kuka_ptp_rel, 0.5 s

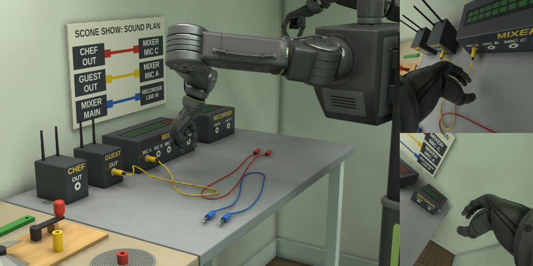R joints 140 77 -115 115 87 -65 31, 497 -316 359, 17 3 -98, 97 17 17, 25, tips 13 21 104, 20 58 105, 6 59 105, -8 33 55, -18 33 50. L joints 106 54 -124 118 70 -76 123, 462 245 89, -14 -27 -95, -54 -78 31, 25, tips 12 -21 104, 20 -58 105, 5 -58 105, -8 -34 55, -18 -33 49. Torso joints 759. Base. Camera -657 1398 533, 66 -71 -25, -73 -68 -1

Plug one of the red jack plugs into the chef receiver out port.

R: PTP_REL {A1 0.06, A2 0.07, A3 0.02, A4 0.15, A5 -0.04, A6 -0.06, A7 0.08}
R: GRIP(25.6)
L: PTP_REL {A1 2.63, A2 -27.85, A3 -2.67, A4 -1.50, A5 -1.95, A6 2.95, A7 8.57}
L: GRIP(25.0)
L: SET_little({little_x 0.9, little_y 0.6, little_z 1.1})
